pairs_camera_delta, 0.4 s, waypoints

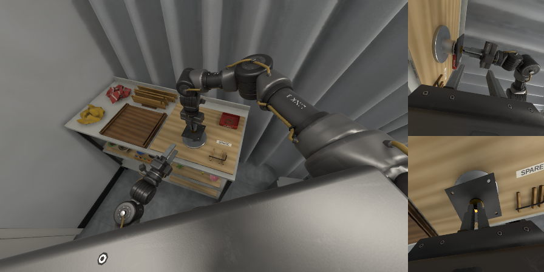R -58 -44 752, 0 56 83, 92 33 -22, 8. L -138 62 630, 46 -74 50, 0 -56 -83, 50. Head -13 56. Camera 714, 0 -56 -83

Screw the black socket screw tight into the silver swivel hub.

R: position x=+0 y=+0 z=+0 rotation rx=+0.1 ry=+29.1 rz=+43.1 grip=-8 | L: position x=+0 y=+0 z=+0 | head pan=+0.1 tilt=+0.0
